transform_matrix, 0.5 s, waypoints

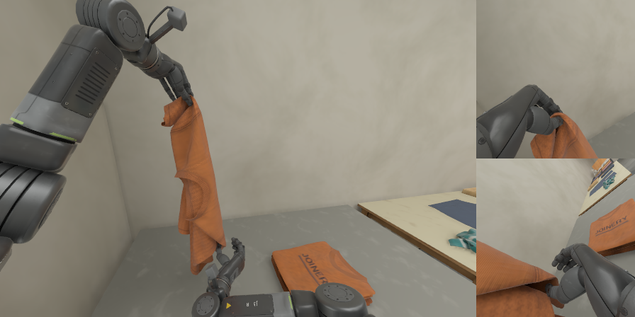R 580 -10 262, 97 26 -3, 26 -97 0, 38, tips 15 21 124, 21 73 125, 4 73 125, -13 74 122, -27 76 109. L 599 93 773, 47 -34 -81, -87 -1 -50, 0, tips 15 -38 125, 21 -52 126, 4 -51 126, -12 -47 122, -27 -49 109. Base. Head -5 15. Camera 87 -7 727, 96 -9 -26, -9 -100 0
right matrix: 0.032 0.259 0.965 0.580 0.006 -0.966 0.259 -0.010 0.999 -0.003 -0.032 0.262; gripper: 0.038; thumb: 0.015 0.021 0.124; index: 0.021 0.073 0.125; middle: 0.004 0.073 0.125; ring: -0.013 0.074 0.122; little: -0.027 0.076 0.109
left matrix: -0.165 -0.867 0.469 0.599 -0.940 -0.006 -0.342 0.093 0.299 -0.497 -0.814 0.773; gripper: 0.000; thumb: 0.015 -0.038 0.125; index: 0.021 -0.052 0.126; middle: 0.004 -0.051 0.126; ring: -0.012 -0.047 0.122; little: -0.027 -0.049 0.109
base: 0.000 0.000 0.000
head: -0.089 0.262

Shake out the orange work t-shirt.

right matrix: 0.032 0.259 0.965 0.590 0.006 -0.966 0.259 -0.007 0.999 -0.003 -0.032 0.265; gripper: 0.025; thumb: 0.015 0.027 0.124; index: 0.021 0.066 0.125; middle: 0.004 0.064 0.125; ring: -0.013 0.065 0.122; little: -0.027 0.067 0.109
left matrix: -0.165 -0.867 0.470 0.599 -0.940 -0.006 -0.341 0.093 0.298 -0.498 -0.815 0.773; thumb: 0.019 -0.070 0.110; index: 0.019 -0.032 0.117; middle: 0.005 -0.042 0.121; little: -0.028 -0.049 0.109
head: -0.089 0.263
